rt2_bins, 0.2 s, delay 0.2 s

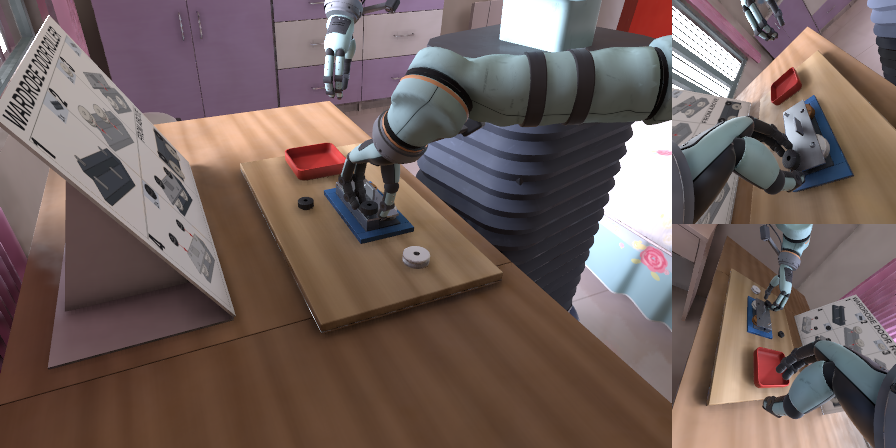R 375 -112 129, 0 -1 -100, 79 61 0, 33, tips 12 16 104, 20 62 105, 6 62 105. L 497 141 58, 1 2 -100, -16 99 2, 30, tips 13 -18 104, 20 -61 105, 5 -61 105. Base. Camera 838 569 392, -46 -69 -55, -83 56 0

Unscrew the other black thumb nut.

0 128 128 128 128 128 128 149 128 128 128 128 128 128 128 128 128 128 127 128 128 128 95 159 128 128 128 128 128 128 128 128 128 128 128 128
